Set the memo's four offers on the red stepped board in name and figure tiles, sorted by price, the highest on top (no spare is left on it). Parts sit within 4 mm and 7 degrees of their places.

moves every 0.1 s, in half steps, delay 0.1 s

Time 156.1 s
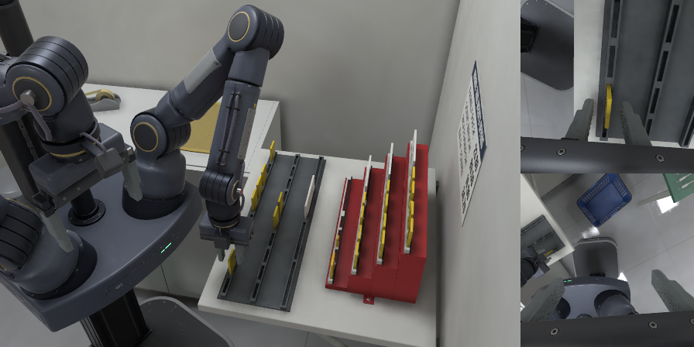C541 R435623374500600500436500423110e362591386 L467729440500600500597500475034e488610487

hold
hold
L498498502500500500466
hold
hold
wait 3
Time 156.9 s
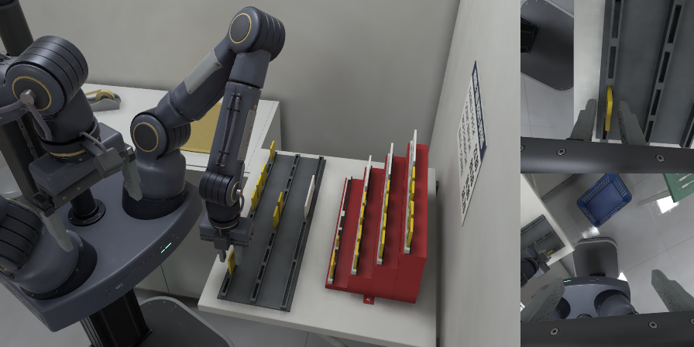C541 R435623374500600500436500423110e362591386 L467729440500600500597500475020e488611486

hold
hold
L498488500
L498468500
L514452504
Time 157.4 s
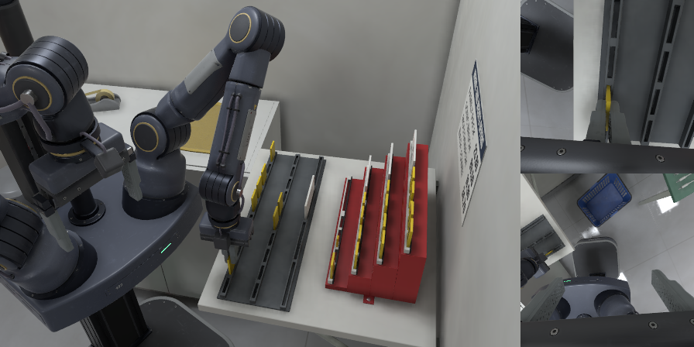C541 R435623374500600500436500423110e362591386 L467728440500600500597500475004e488610487

L538446505
L566454508
L591464511
L605476515
L609486513
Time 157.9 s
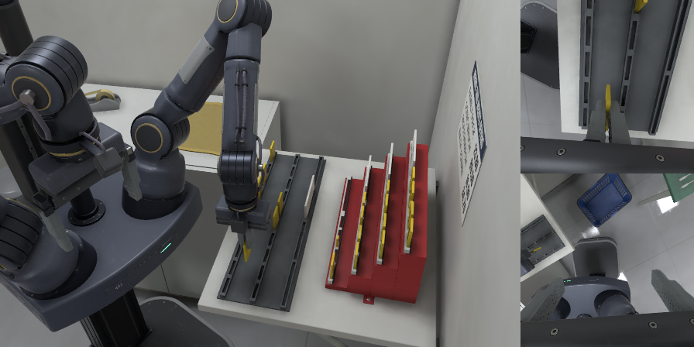C541 R434623374500600500436500423110e362591386 L480716441500600500597500475004e482605500

L607494513
L609498513e531530514
L608504509e537536509
L610508505e540542501
L599512500
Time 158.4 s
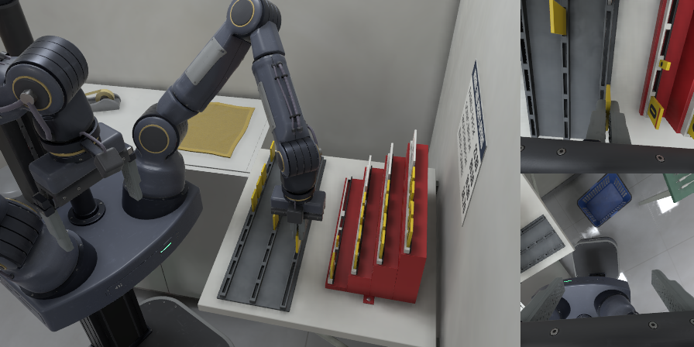C541 R435623374500600500436500423110e362590386 L510715444499600500597500475004e488612505

L577516495
L549520496
L521522496
L502518498
hold
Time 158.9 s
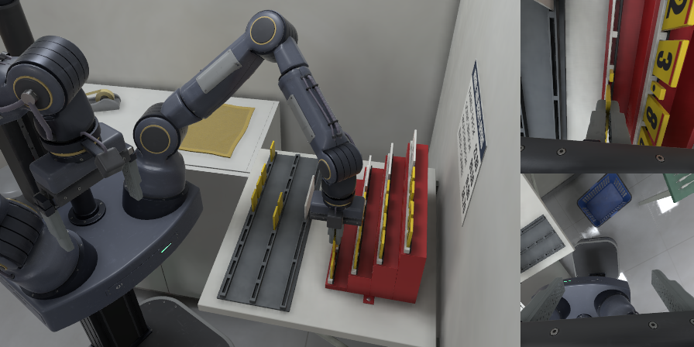C541 R435623374500600500436500423110e362591386 L528719444500600500597500475004e496621503

hold
hold
L500504502
L502508502
L502514502
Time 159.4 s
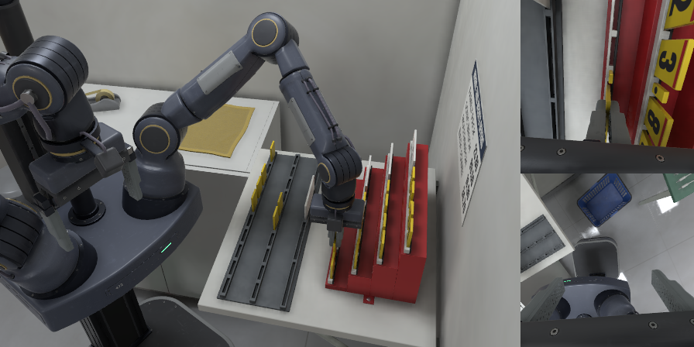C541 R435623374500600500436500423110e362591386 L528722444500600500597500475004e497621502

L500516502
L498516502
L496516500
L496510500
hold
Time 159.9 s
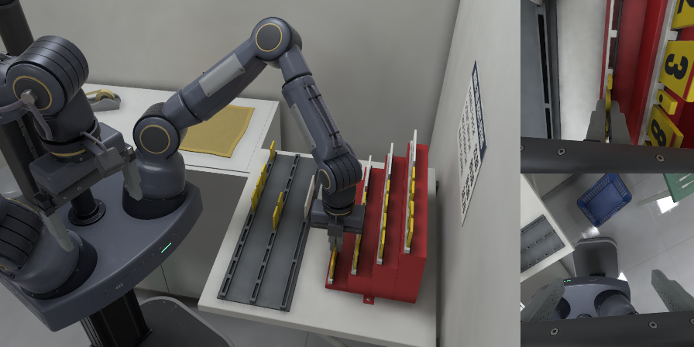C541 R435623374500600500436500423110e362591386 L528726444500600500597500475004e498623502

L498500502
hold
L498500502500500500530
hold
hold
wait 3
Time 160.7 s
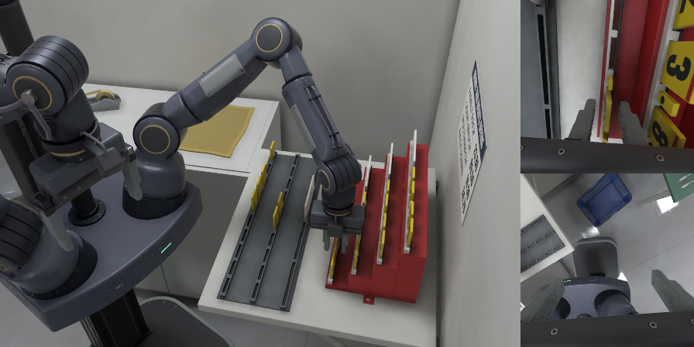C541 R435623374500600500436500423110e362591386 L528727444500600500597500475034e498624502

L498494500
L498470500
L496446503
L485438524
L470442547
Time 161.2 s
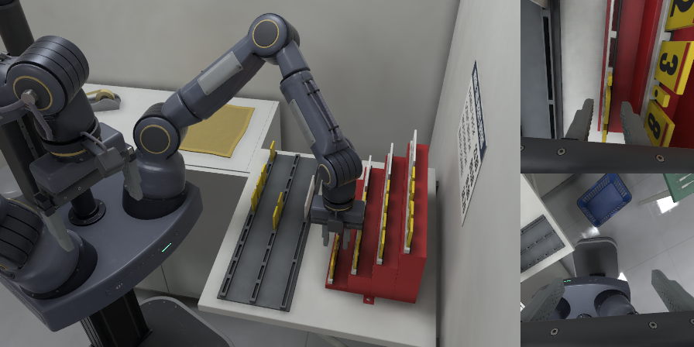C541 R435623374500600500436500423110e362591386 L528721444500600500597500475034e496621503

L454456565e448454548
L445470572
L438478577
L434484577
L432488576
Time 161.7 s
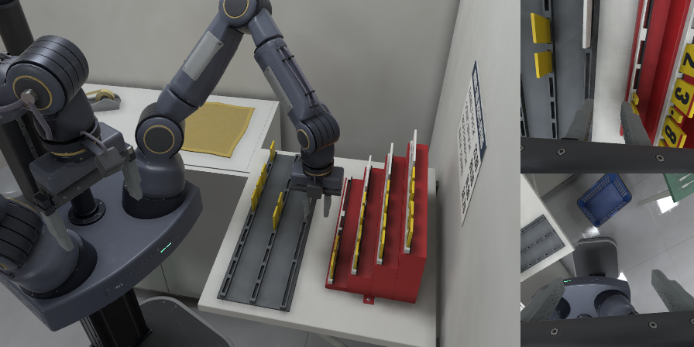C541 R435623374500600500436500423110e362590386 L517711460501600499597499475034e480607514

L434492575
L434496575
L434500575
L432504578
L434508579
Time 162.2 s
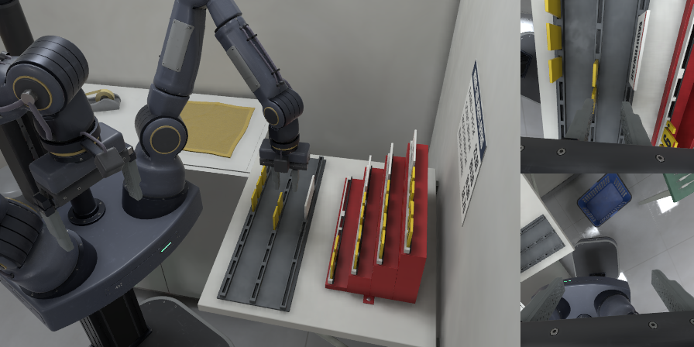C541 R435623374500600500436500423110e362590386 L501709479501600499597499475034e457595517

L438514577
L442520576
L456528561
L473534543
L487534525502500502500
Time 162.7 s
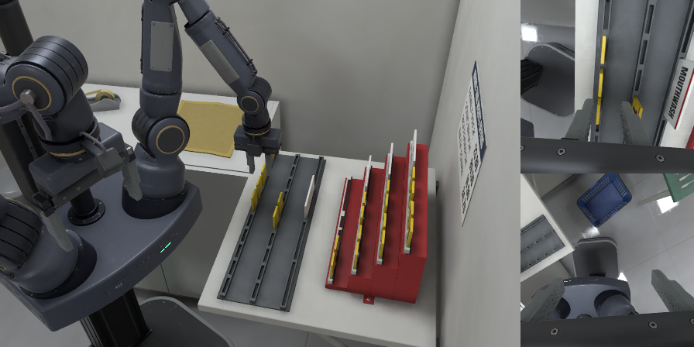C541 R434623374500600500436500423110e362590386 L484714500501600499597499476034e444589512

L495526509
L498514502
L498504498
hold
hold
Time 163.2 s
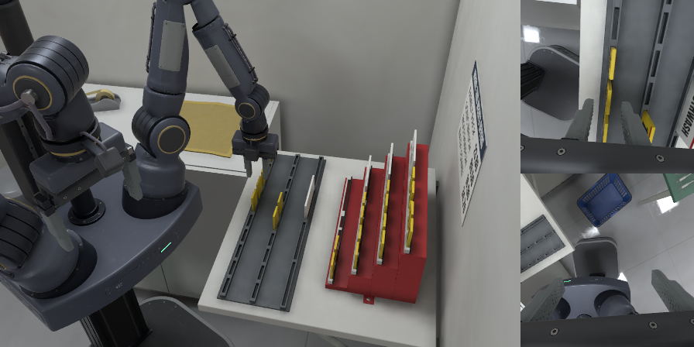C541 R435623374500600500436500423110e362590386 L483720503499600500597501476034e450592516

L500518502
L500536502
L500542500
L498534500
L498520500
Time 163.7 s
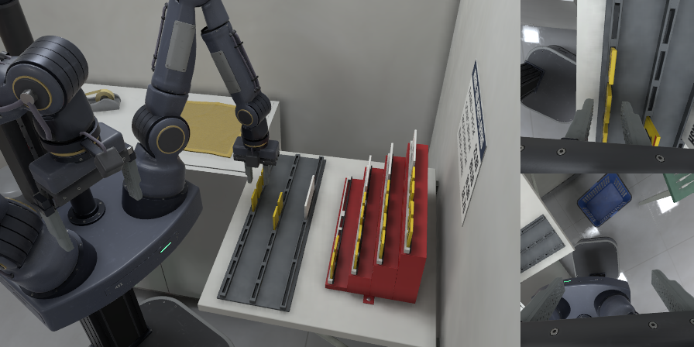C541 R435623374500600500436500423110e362590386 L483726503499600500597501475034e457596520

hold
hold
L498498500
hold
L498498500500500500466
hold
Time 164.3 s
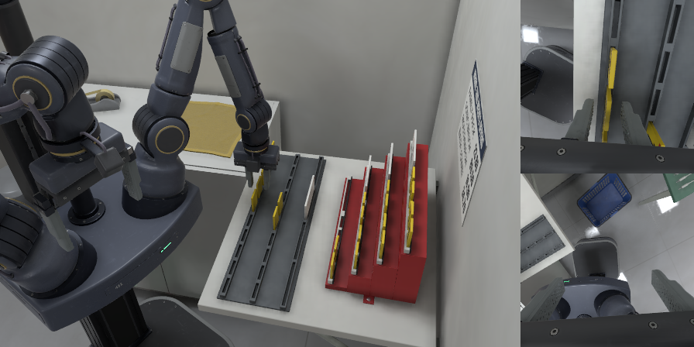C541 R435623374500600500436500423110e362590386 L483729503500600500597500476034e461598521

hold
hold
hold
hold
L498496502
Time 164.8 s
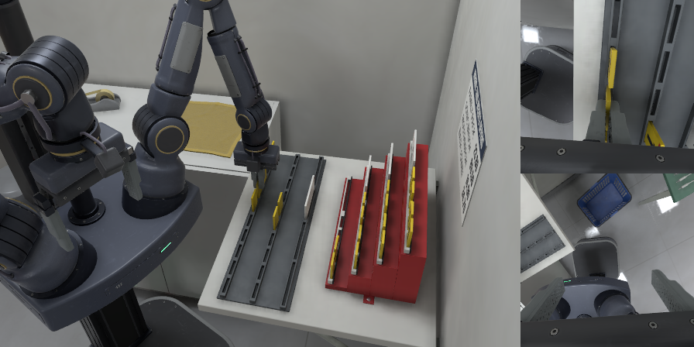C541 R435623374500600500436500423110e362590386 L483729503499600500597501476004e461598521

L498478502
L500456500
L511438493500500498500
L528432483
L551438464
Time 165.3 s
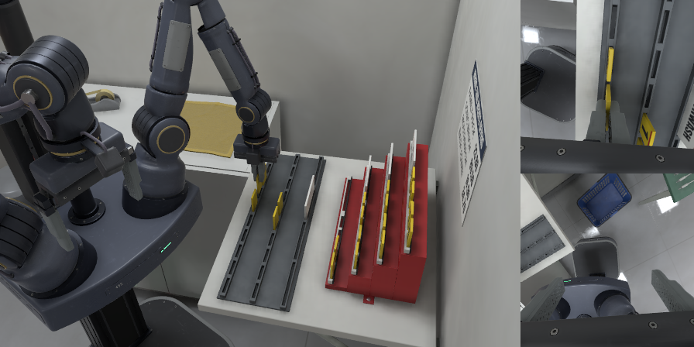C541 R435623374500600500436500423110e362590386 L484721502500600500597500476004e452593517

L571452448
L582464438
L583476434e567532528
L581486429e579542528
L581492427
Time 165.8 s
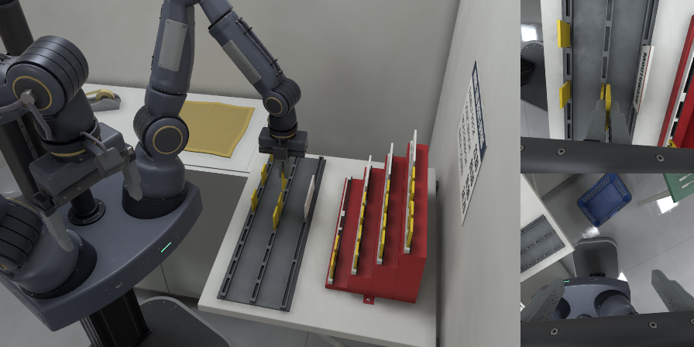C541 R435623374500600500436500423110e362590386 L503709489500600500597500475004e456595518

L578500425
L578506425
L574518424
L568528426
L547540443
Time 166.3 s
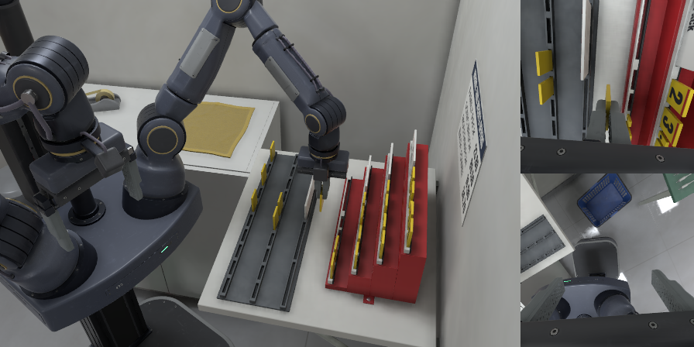C541 R435623374500600500436500423110e362591386 L524710468499600500597501476004e481609517

L529546463
L512540483
L501530494
L498514502
hold
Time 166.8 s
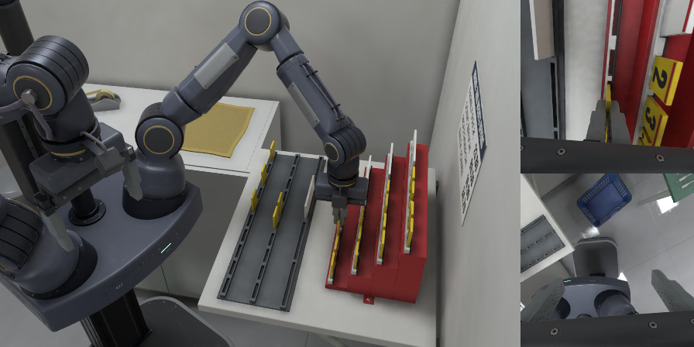C541 R435623374500600500436500423110e362591386 L532721459500600500597500476004e492618511

hold
hold
L498504500
L500508498
L500512498
L498516500
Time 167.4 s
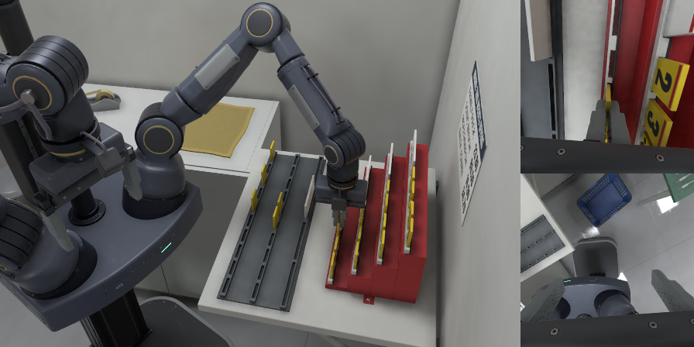C541 R435623374500600500436500423110e362591386 L532722459500600500597500476004e493619511

L498518502
L498518502
L496510500
L496502500
hold
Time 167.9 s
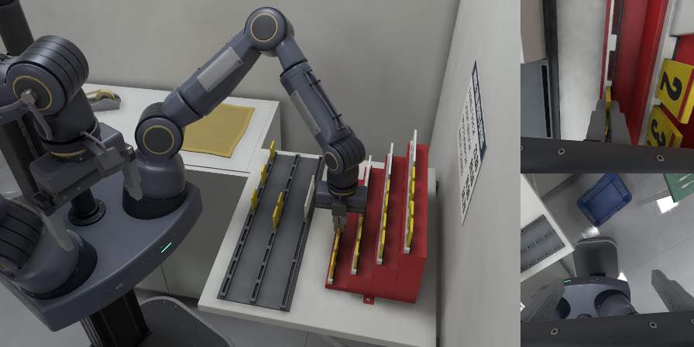C541 R435623374500600500436500423110e362591386 L532726459500600500597500476004e495621510

hold
L496502500500500502530
hold
hold
hold
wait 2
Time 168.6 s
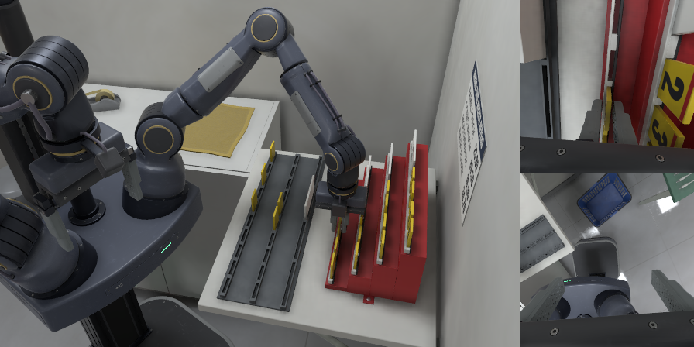C541 R435623374500600500436500423110e362591386 L532727459500600500597500476021e495622510

hold
hold
L500482500
L500456500e485484510
L485438504e472470517
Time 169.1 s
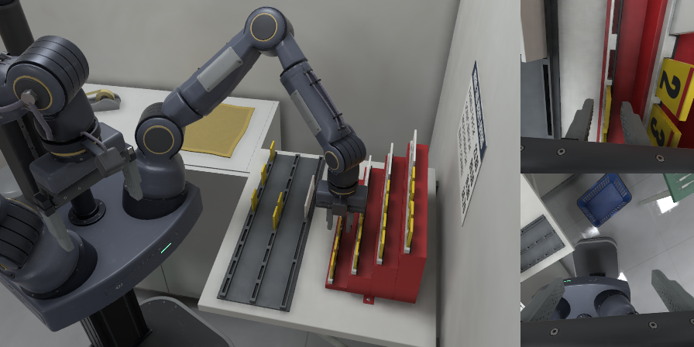C541 R435623374500600500436500423110e362591386 L532724459500600500597500475034e495621510

L464434514
L441442521
L422458529
L412472531
L407484533
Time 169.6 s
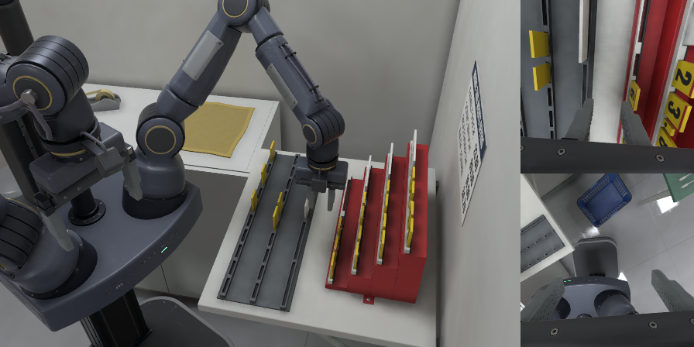C541 R435623374500600500436500423110e362590386 L519710464500600500597500476034e482609515

L407500533
L405514535
L420528530
L443538521
L466538512
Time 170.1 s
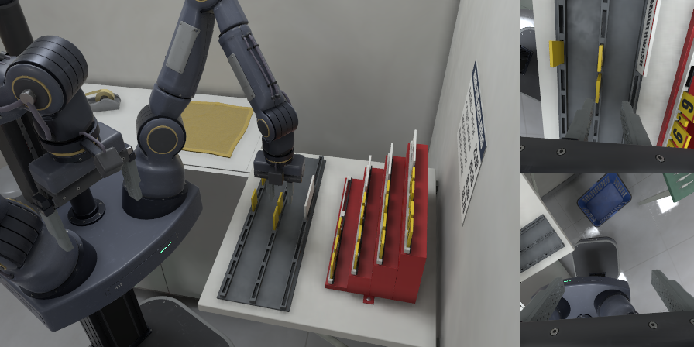C541 R434623374500600500436500423110e362590386 L496714473500600500597500476034e465598517

L485532504
L496522501
hold
hold
hold
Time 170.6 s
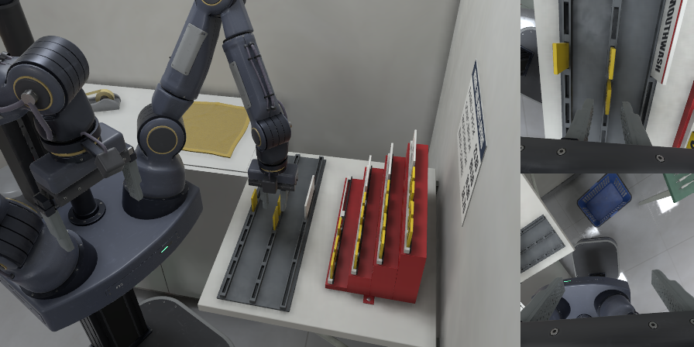C541 R435623374500600500436500423110e362590386 L494720473500600500597500476034e470601517

L498518500
L500538498
L500544498e546532502
L498536500
L496520501
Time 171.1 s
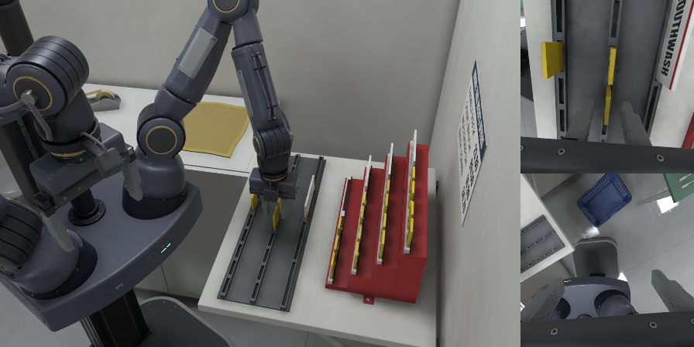C541 R435623374500600500436500423110e362591386 L494727473499600500597501476034e476605517

L498506502
hold
hold
L498498500500500500466
hold
hold
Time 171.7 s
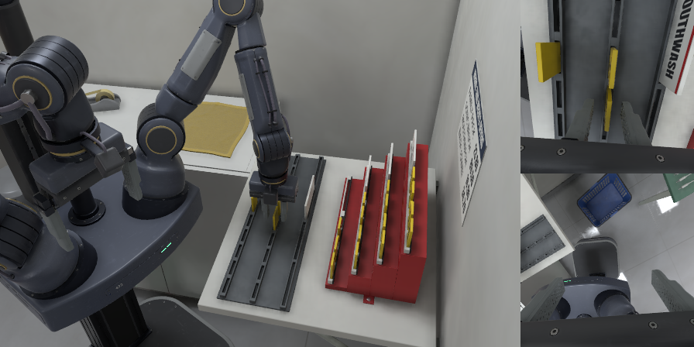C541 R435623374500600500436500423110e362591386 L494729473499600500597501476032e479607517

hold
hold
hold
L498496502
L498478502
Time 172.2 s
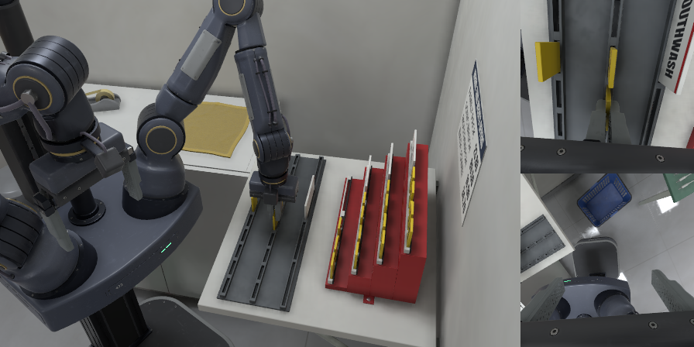C541 R435623374500600500436500423110e362591386 L494729473500600500597500475004e479607517

L498458500
L502440500
L512430499
L530428500
L551430498
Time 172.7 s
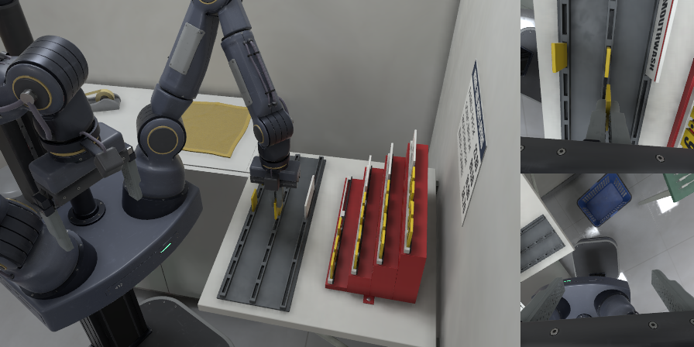C541 R434623374500600500436500423110e362591386 L496716473500600500597500476004e468600517

L571452499
L583478500
L587506501
L585524498500500498500
L585536496
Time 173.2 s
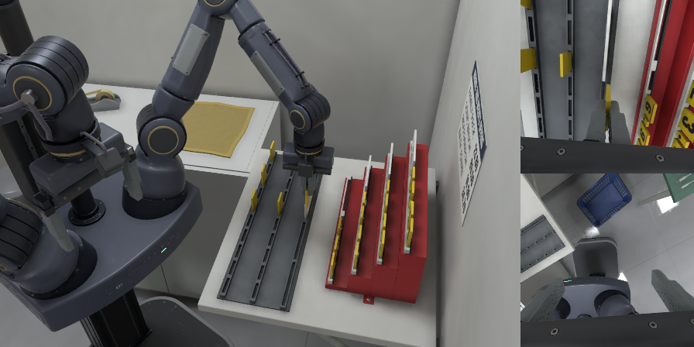C541 R435623374500600500436500423110e362591386 L514708473499600500597501475004e471602518

L579538496e568556500
L565536494
L549532494
L527528495
L506524499
